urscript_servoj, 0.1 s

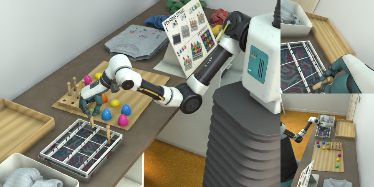R joints 31 5 99 -9 -89 19, 568 -301 136, 5 -1 -100, 92 -39 5, 2, tips 15 37 124, 24 52 126, 6 56 126, -10 42 56, -22 41 51. Torso joints 340. Base. Camera 921 855 1025, -36 -75 -56, -90 43 0
servoj([0.5367, 0.0919, 1.7254, -0.1577, -1.5619, 0.3319])
rq_move(250)
set_thumb([0.015, 0.037, 0.124])
set_index([0.024, 0.052, 0.126])
set_middle([0.006, 0.056, 0.126])
set_ring([-0.010, 0.042, 0.056])
set_little([-0.022, 0.041, 0.051])
set_torso([0.340])
set_base([0.000, 0.000, 0.0000])

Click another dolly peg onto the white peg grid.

servoj([0.5177, 0.0753, 1.7280, -0.1638, -1.5481, 0.3248])
rq_move(255)
set_thumb([0.017, 0.053, 0.118])
set_index([0.022, 0.044, 0.123])
set_middle([0.006, 0.045, 0.121])
set_ring([-0.011, 0.042, 0.057])
set_little([-0.021, 0.041, 0.051])
set_base([0.000, 0.000, 0.0002])
